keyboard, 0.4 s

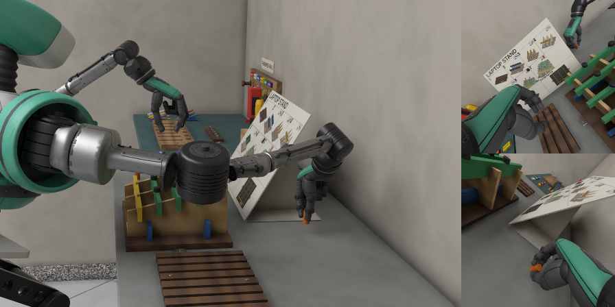R 190 486 1472, -1 100 0, -21 0 98, 9, tips 16 35 124, 24 57 125, 7 60 126, -10 40 64, -21 39 57. L -152 343 1734, 4 100 -2, -99 4 -10, 23, tips 15 -28 125, 24 -66 125, 7 -66 125, -10 -40 66, -21 -39 60. Base. Camera 531, 1 23 97, 100 -3 0

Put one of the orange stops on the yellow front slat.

R> a76 r64 s9 q9 x9 thumb 1 4 -1 index -1 -2 -1 middle -1 -1 -1 ring 0 0 -4 little 0 0 -3 L> x1
